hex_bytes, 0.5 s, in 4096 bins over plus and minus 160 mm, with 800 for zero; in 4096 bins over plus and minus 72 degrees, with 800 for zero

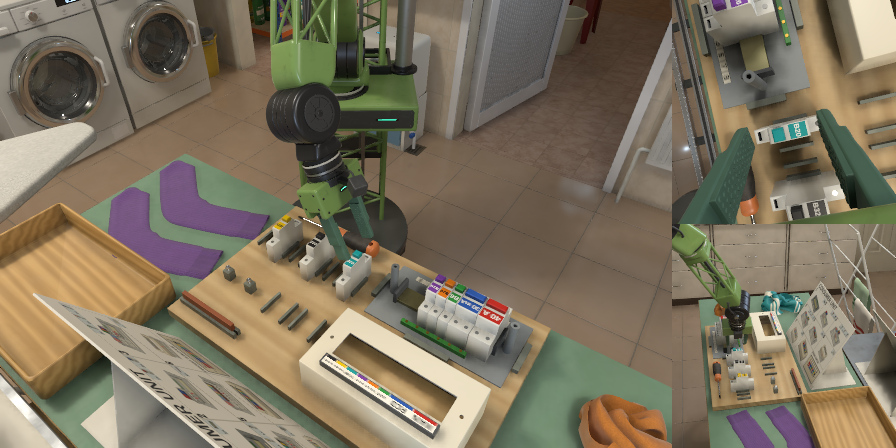R 19 591 619, 33 91 -25, -61 0 -79, 58. Base. Camera 720, -2 66 75, 100 3 0

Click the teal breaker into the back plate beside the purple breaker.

78B80E8477FE804800721800800800
